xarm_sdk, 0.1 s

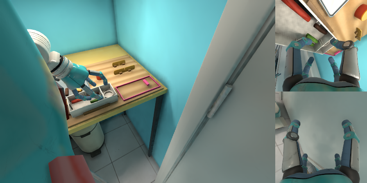R 189 -364 689, 73 16 -66, 38 -91 20, 126, tips 0 -73 123, 72 0 123, 0 72 123, -72 0 123. L 217 422 929, 51 -8 -86, 15 99 -1, 66, tips 0 40 123, 40 0 123, 0 -40 123, -40 0 123. Base. Head 52 43. Camera 126 65 1237, 45 57 -68, 78 -62 0
right.set_servo_cartesian([188.6, -364.5, 689.1, 163.6, -46.2, 34.5])
right.set_gripper_position(850)
right.move_thumb(0.0, -72.6, 123.2)
right.move_index(72.4, 0.0, 123.3)
right.move_middle(0.0, 72.4, 123.3)
right.move_ring(-72.4, 0.0, 123.3)
left.set_servo_cartesian([217.4, 422.4, 928.8, -179.5, 31.1, 171.8])
left.set_gripper_position(445)
left.move_thumb(0.0, 39.8, 123.1)
left.move_index(39.7, 0.0, 123.2)
left.move_middle(0.0, -39.6, 123.2)
left.move_ring(-39.7, 0.0, 123.2)
base.move(0.0, 0.0, 0.0)
head.move(51.5, 43.1)

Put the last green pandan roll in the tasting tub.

right.set_servo_cartesian([188.7, -364.5, 689.1, 163.6, -46.2, 34.5])
right.move_middle(0.0, 72.3, 123.3)
left.set_servo_cartesian([219.3, 422.3, 928.7, -179.7, 31.8, 171.1])
left.set_gripper_position(446)
left.move_thumb(0.0, 39.9, 123.0)
left.move_index(39.8, 0.0, 123.1)
left.move_middle(0.0, -39.7, 123.1)
left.move_ring(-39.8, 0.0, 123.2)
base.move(0.2, 0.0, 0.0)
head.move(51.4, 43.0)
